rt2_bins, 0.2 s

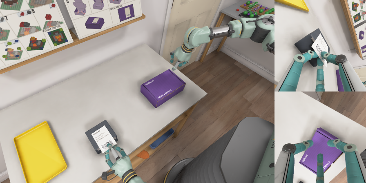R 616 -296 966, 25 -6 -97, -94 21 -26, 43, tips 0 -30 146, 26 15 146, -25 15 146. L 571 290 874, 96 -19 -20, 20 -4 98, 6, tips 0 10 147, 11 -6 147, -9 -5 147. Base. Camera 338 382 1624, 38 -45 -80, -75 -67 2

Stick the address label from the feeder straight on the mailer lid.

0 128 128 128 128 128 128 177 128 128 128 128 128 128 128 128 128 128 128 129 128 128 128 255 128 129 128 125 130 128 130 129 127 128 128 128
